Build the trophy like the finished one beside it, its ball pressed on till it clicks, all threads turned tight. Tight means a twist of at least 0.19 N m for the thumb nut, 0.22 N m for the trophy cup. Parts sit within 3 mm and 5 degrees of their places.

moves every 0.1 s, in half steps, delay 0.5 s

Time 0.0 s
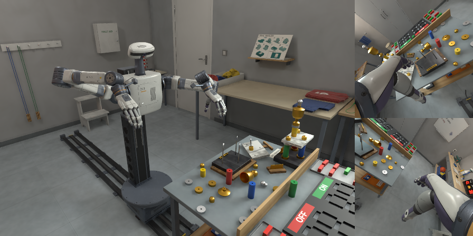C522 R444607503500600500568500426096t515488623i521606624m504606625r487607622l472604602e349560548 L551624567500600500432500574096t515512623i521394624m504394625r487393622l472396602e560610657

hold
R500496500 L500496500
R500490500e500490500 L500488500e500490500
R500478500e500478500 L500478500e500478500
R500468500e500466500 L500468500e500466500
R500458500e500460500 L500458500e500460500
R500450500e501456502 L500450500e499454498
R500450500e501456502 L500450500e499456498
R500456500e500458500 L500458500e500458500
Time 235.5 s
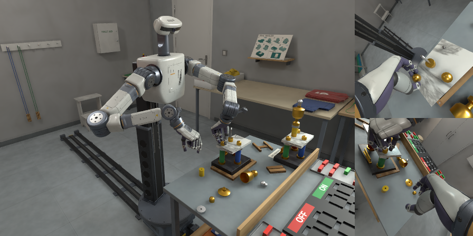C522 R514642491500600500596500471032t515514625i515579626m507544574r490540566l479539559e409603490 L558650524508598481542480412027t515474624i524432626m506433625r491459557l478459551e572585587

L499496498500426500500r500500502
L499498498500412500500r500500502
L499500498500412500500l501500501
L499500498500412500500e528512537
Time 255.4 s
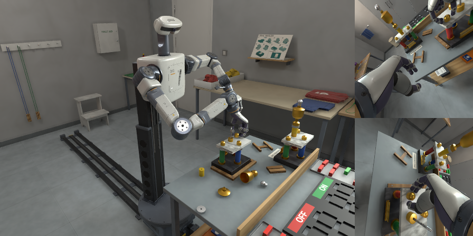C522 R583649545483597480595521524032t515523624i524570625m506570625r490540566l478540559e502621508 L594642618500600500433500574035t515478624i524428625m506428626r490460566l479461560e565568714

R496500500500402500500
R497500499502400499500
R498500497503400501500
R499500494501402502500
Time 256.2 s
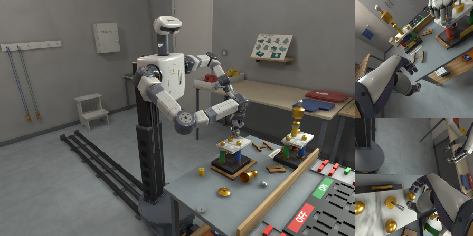C522 R582649545517597481487521597032t515523624i524570625m506570625r490540566l479539560e506609500 L594642618500600500433500574035t515478624i524428625m506428626r490460566l479461560e565568714

R501500495500400500500e541440523
R502502496500408500500m500495500
R501502497500442500500t500503500i500495500m500495500
R500502500500486500500t499503500i501500500m500495500
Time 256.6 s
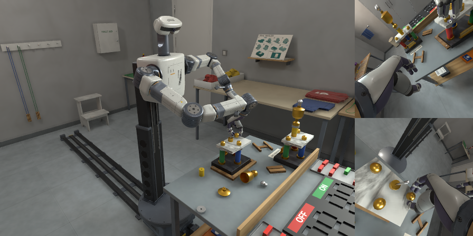C522 R582649545524597496431520569032t515523624i524570625m506570625r490540566l479539560e516601505 L594642618500600500433500574035t515478624i524428625m506428626r490460566l479461560e565568714

R499502503500546500500i500501500m500495500e489506485
R499502503500594500500t500502499i499498499m500499499
R499500503500616500500t501508498i499494499m500497498r500500498l500501498
R500500504500620500500t503513496i499492498m500495497r500500497l500500497
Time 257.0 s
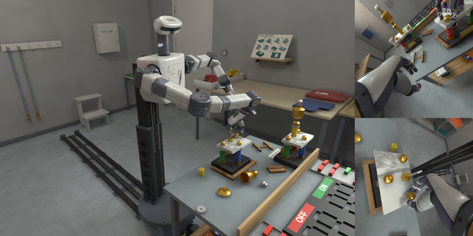C522 R582649545522597512403521508024t516526624i524566625m506566625r490540566l479539560e524590509 L594642618500600500433500574035t515478624i524428625m506428626r490460566l479461560e565568714

R501500506500620500500m499493497l501500497
R501500506502620499500t503513497r500500497l501500497
R502500503501620497500r500500497
R502500503501620497500m500494498l500500498
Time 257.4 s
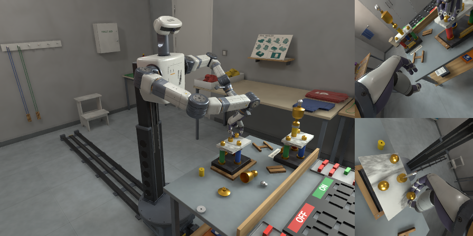C522 R582650545524597504411521541021t514528624i523565625m506563626r490540566l479539560e522591507 L594642618500600500433500574035t515478624i524428625m506428626r490460566l479461560e565568714

R504500502501618497500r499500497l500500498
R504500502502616499500
R504500502500616500500r500500497l500501498
R505500501499614498500
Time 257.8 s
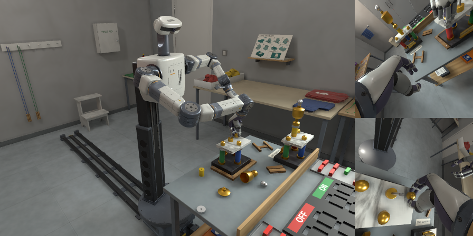C522 R582650545520597485464521591019t515529624i524563625m506562625r491540563l479539556e512598498 L594642618500600500433500574035t515478624i524428625m506428626r490460566l479461560e565568714

R504500500499616498500
R504500500501618497500r500501498l500501499
R503500498499620498500
R503500498499618498500e534514543
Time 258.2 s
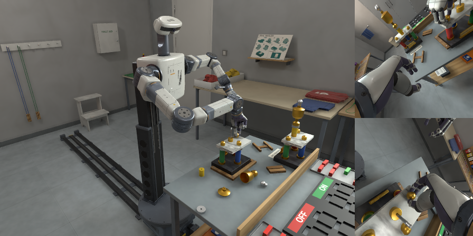C522 R583650545499597475555522581019t515529624i524564625m506563625r490540559l479539554e504602493 L594642618500600500433500574035t515478624i524428625m506428626r490460566l479461560e565568714

R503500498499616498500i499494499r499502499l500501499
R502500496497616499500e540508553
R501500497498616501500e547480542
R501500497498616501500t503512497e554448527
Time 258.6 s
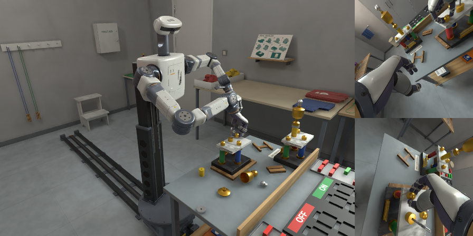C522 R583650545481597483597521512019t515529624i524564625m506562625r490541557l479541552e504607496 L594642618500600500433500574035t515478624i524428625m506428626r490460566l479461560e565568714

R501500497497586499500t501505499i500497499m500497499e543448515
R500498500497542499500t500499500i500501500m500501500e523464503
R501498502500512500500t500497500i500503500m500503500
R501500502t501496500i500505500m500504500e505486497
